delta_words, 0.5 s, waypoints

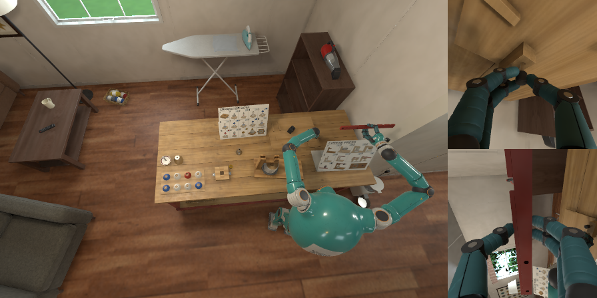R 992 1081 670, -6 25 97, 1 97 -25, 21, tips 0 -19 145, 12 19 146, -12 19 146. L 794 1416 807, 39 83 40, -71 0 70, 8, tips 0 13 145, 12 -13 146, -12 -10 147. Base. Camera 2351, 1 91 42, 100 -1 0

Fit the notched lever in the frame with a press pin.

R right 0 close 15t500524489i500478491m500478491 L right 1 up 46 tipaway 0 close 8t500483492i500515494m500514494 B500500500
